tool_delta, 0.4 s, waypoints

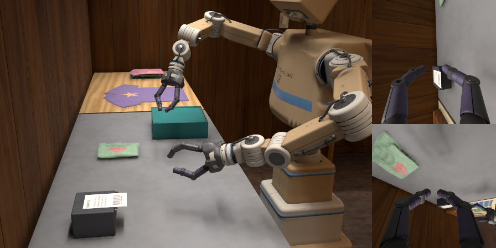R -81 435 1498, -28 84 -46, 86 0 -52, 13, tips 0 -15 146, 0 14 146. L -29 479 1090, -92 28 29, 30 95 5, 32, tips 0 25 146, 0 -24 146. Base. Camera 628, 0 32 95, 100 0 0

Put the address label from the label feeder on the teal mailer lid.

R500500500500500500501t500500500i500500500 L501500500500500500500t500500500i500500500 B515566502
